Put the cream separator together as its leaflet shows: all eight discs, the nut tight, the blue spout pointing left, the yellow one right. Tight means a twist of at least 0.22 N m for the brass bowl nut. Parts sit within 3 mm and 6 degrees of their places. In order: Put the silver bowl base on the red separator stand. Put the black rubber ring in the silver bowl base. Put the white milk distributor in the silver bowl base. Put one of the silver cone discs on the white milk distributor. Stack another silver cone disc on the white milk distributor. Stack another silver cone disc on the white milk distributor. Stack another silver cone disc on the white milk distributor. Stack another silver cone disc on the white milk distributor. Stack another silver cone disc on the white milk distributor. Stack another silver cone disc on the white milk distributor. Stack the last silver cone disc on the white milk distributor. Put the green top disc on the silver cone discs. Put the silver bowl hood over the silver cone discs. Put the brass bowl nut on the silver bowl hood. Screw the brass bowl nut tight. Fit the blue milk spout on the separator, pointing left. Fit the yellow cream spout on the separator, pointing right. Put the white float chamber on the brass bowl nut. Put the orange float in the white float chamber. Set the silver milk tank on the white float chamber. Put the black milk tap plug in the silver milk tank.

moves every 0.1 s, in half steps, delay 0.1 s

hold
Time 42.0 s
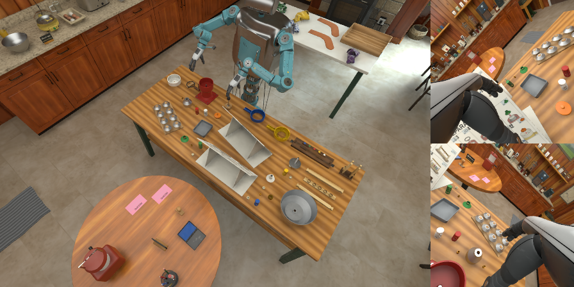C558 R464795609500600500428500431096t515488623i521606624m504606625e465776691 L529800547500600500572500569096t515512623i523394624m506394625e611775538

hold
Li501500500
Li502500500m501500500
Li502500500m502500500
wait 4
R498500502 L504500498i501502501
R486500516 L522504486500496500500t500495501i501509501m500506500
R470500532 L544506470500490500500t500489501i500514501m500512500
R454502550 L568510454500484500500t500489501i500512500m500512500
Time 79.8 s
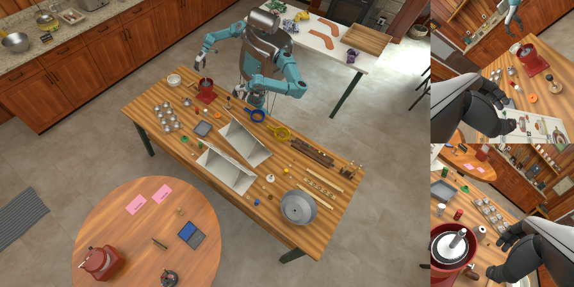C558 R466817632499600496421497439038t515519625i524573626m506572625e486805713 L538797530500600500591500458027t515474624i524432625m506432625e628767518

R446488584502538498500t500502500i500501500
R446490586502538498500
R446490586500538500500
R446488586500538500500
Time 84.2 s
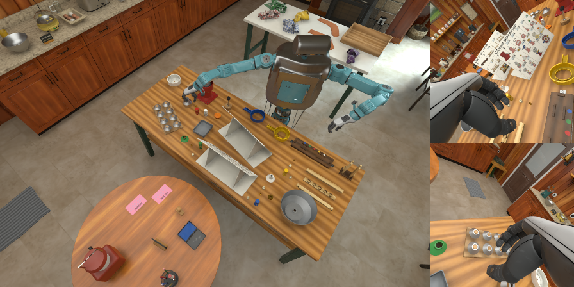C558 R458805522500600500401500510036t515521624i524572625m506572625e516785578 L688797460500600500596500528027t515474624i524432625m506432625e763767511

B510562578
B510560575
B510557572
B510553568
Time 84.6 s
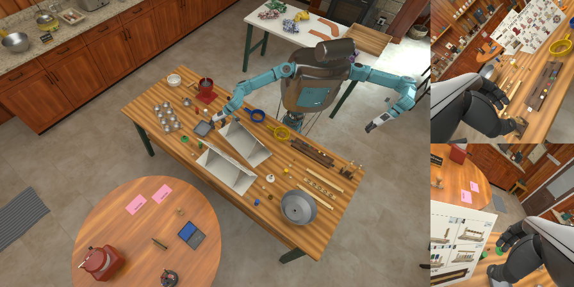C558 R507804468500600500401500486036t515521624i524572625m506572625e549785537 L744797463500600500586500551027t515474624i524432625m506432625e805767530

B509549563
B509545557
B508540551
B507535545
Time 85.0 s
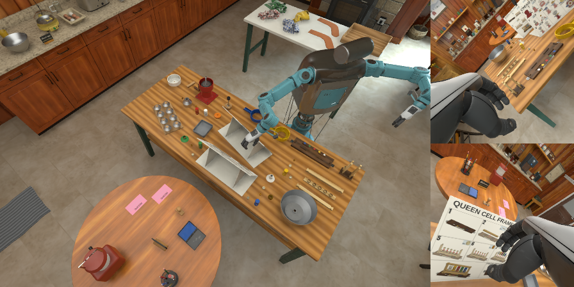C558 R554804434500600500406500467036t515521624i524572625m506572625e583785509 L789797475500600500575500566027t515474624i524432625m506432625e835767553

B506530538
B505524530
B504518523
B503512515
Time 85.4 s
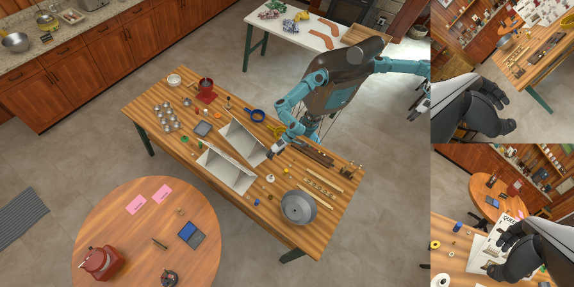C558 R586804418500600500410500456036t515521624i524572625m506572625e606785496 L814797487499600500566500575027t515474624i524432625m506432625e850767569

B502505507
hold
hold
hold
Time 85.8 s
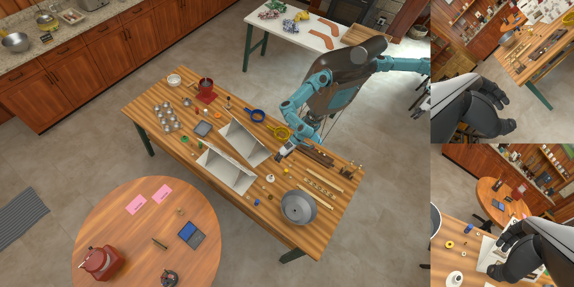C558 R594804415500600500411500453036t515521624i524572625m506572625e611785493 L820797490499600500564500577027t515474624i524432625m506432625e854767573

hold
hold
hold
R498522500
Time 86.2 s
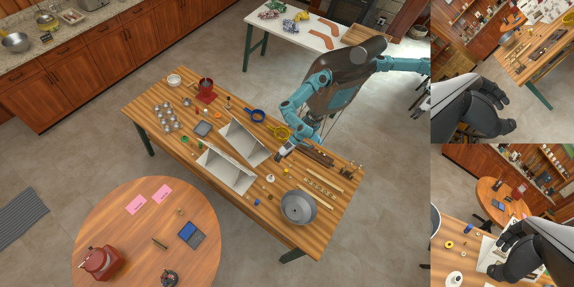C558 R594804415500600500411500454036t515521624i524572625m506572625e611785493 L820797490500600500564500577027t515474624i524432625m506432625e854767573

R498546502
R498572504500498500500
R498588504
R498598504500498500500
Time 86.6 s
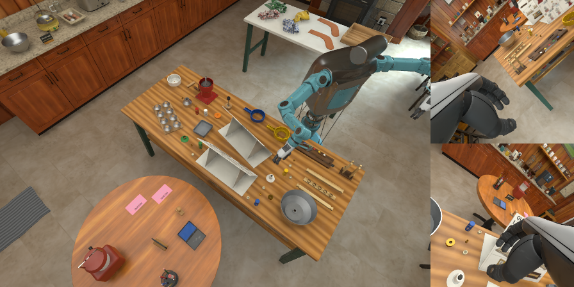C558 R593813415500600500412500453036t515521624i524572625m506572625e609788496 L820797490500600500564500577027t515474624i524432625m506432625e854767573

R498600502
R498600504500498500500
R496600504
R496600504500498498500
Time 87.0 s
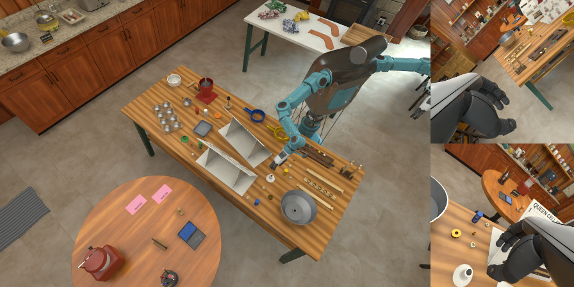C558 R593834416500600500412500452036t515521624i524572625m506572625e608795501 L820797490500600500564500577027t515474624i524432625m506432625e854767573

R498596504
R500582502500498500500
R498562502e506516502
R498534502e502506502
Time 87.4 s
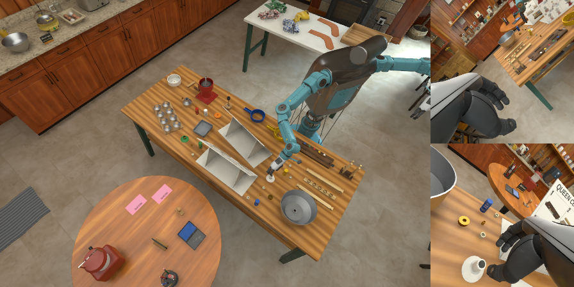C558 R593854416501600500413501451036t515521624i524572625m506572625e610802502 L819797490500600500564500577027t515474624i524432625m506432625e854767573

hold
hold
hold
R500528500
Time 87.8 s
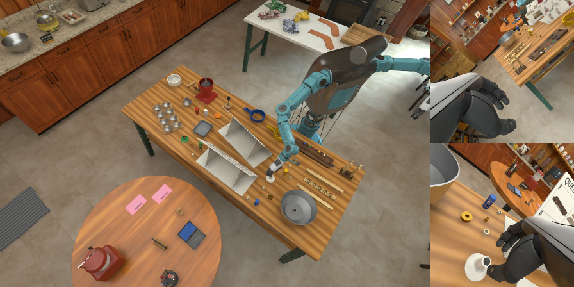C558 R592858417501600500413501451036t515521624i524572625m506572625e610803502 L819797490500600500564500577027t515474624i524432625m506432625e854767573

R500556500
R502562500
R502548498
R500528500
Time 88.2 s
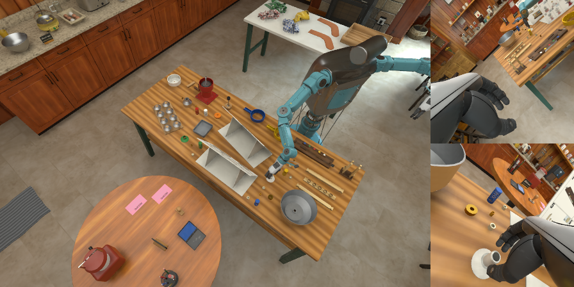C558 R592868417501600500413501451036t515521624i524572625m506572625e613806502 L819797490500600500564500577027t515474624i524432625m506432625e854767573

R500512500
hold
Rt500503500i500497500m500497500
Rt500505500i500492500m500495500
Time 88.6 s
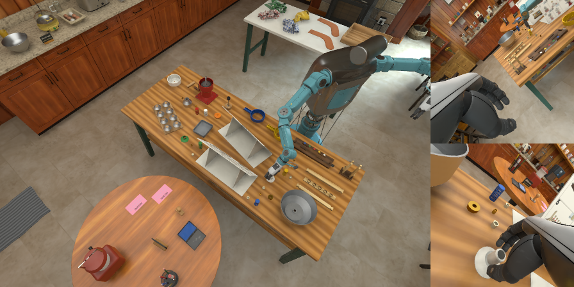C558 R592871417501600500413501451036t515521624i524572625m506572625e615808501 L819797490500600500564500577027t515474624i524432625m506432625e854767573

Rt500505500i500495500m500495500
Rt500505500i500495500m500495500
Rt500504500i500496500m500495500
Rt500504500i500496500
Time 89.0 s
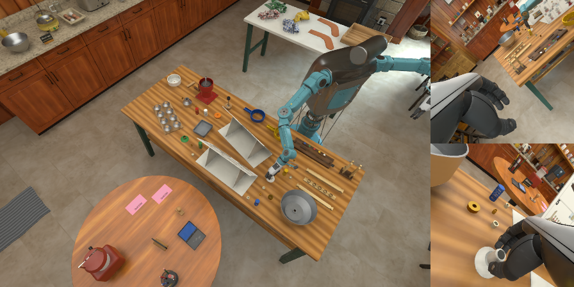C558 R592871417501600500413501451024t516527624i524566625m506566625e615808501 L819797490500600500564500577027t515474624i524432625m506432625e854767573

Rt500502500i500499500
Rt500506498i500497499m500497498
Rt500507498
Ri500497499m500496499
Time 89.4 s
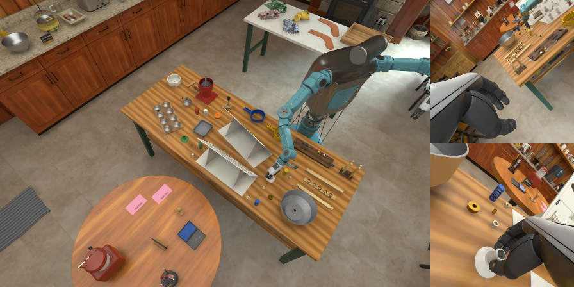C558 R592871417500600500413501451017t516530624i524563625m506563625e615808501 L819797490500600500564500577027t515474624i524432625m506432625e854767573

hold
hold
R514484496500492500500
R530466492500484500500
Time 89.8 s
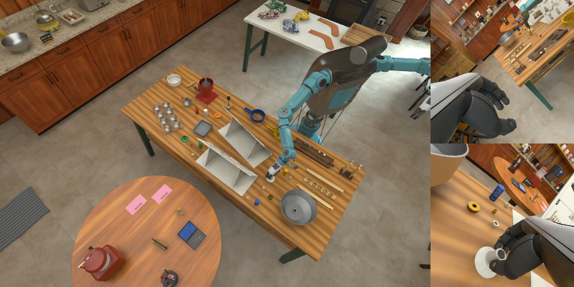C558 R593870417500600500413501450017t515531624i524562625m507562625e615808501 L819797490500600500564500577027t515474624i524432625m506432625e854767573

R548446486500476500500
R564434482500470500500
R570426480500466500500
R572426478500464498500
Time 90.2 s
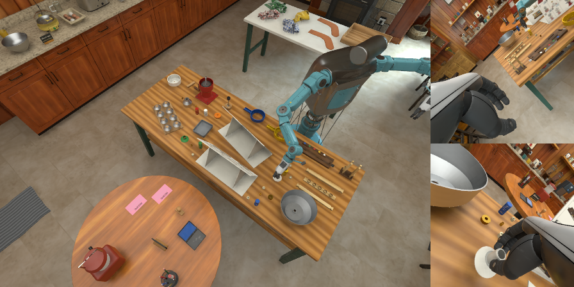C558 R604859413500600500424500435017t515531624i524562625m507562625e612805502 L819797490500600500564500577027t515474624i524432625m506432625e854767573

R574428478500464498500
R578434478500466500500
R582438476500466500500
R584438476500464498500
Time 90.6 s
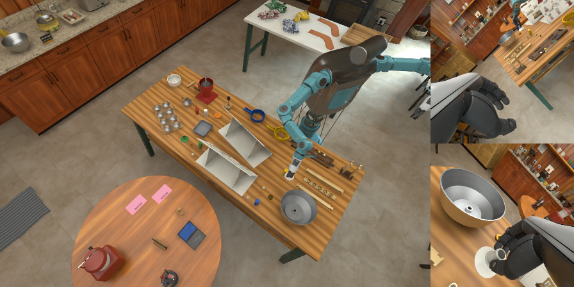C558 R619844409500600500443500418017t515531624i524562625m507562625e612801500 L819797490500600500564500577027t515474624i524432625m506432625e854767573

R584438476500464498500
R582440476500466500500
R584442476500466500500
R584440476500466500500
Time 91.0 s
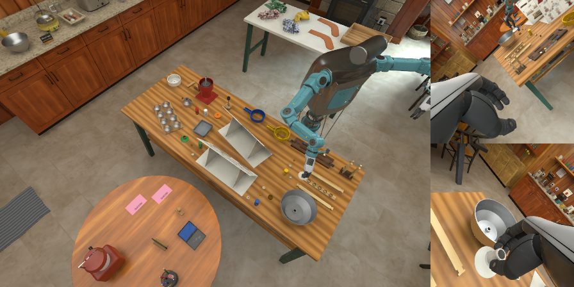C558 R637831403500600500466500406017t515531624i524562625m507562625e617800493 L819797490500600500564500577027t515474624i524432625m506432625e854767573

R582440476500464500500
R582440476500464498500
R582438476500464498500
R580440476500466500500
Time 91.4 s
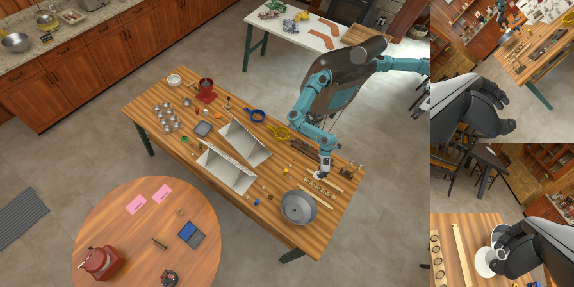C558 R655818398500600500492500400017t515531624i524562625m507562625e626798485 L819797490500600500564500577027t515474624i524432625m506432625e854767573

R570450480498472500500
R554462484498478498500
R528478492500488498500
R508492496500496500500
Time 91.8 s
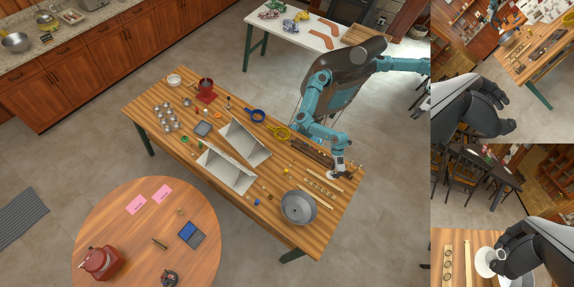C558 R668809394501600500511500401017t515531624i524562625m507562625e636793477 L820797490500600500564500577027t515474624i524432625m506432625e854767573

hold
Rt501505499i499497499
hold
hold
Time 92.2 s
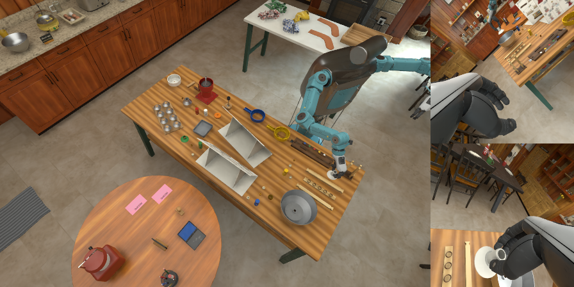C558 R668808394500600500512500401017t516530624i524562625m507562625e637792476 L819797490500600500564500577027t515474624i524432625m506432625e854767573

hold
R498500500
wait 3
B499500500
B497499501
